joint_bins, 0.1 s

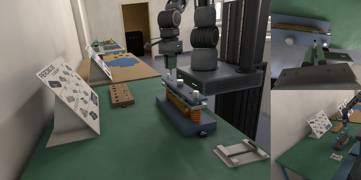R joints -33 0 133 -1 46 -164, 317 166 193, 1 -1 -100, 31 -95 1, 12. Torso joints 569. Base. Camera 592 870 371, -14 -93 -34, -98 19 -11

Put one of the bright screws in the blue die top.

127 131 129 128 124 129 0 128 128 128 128
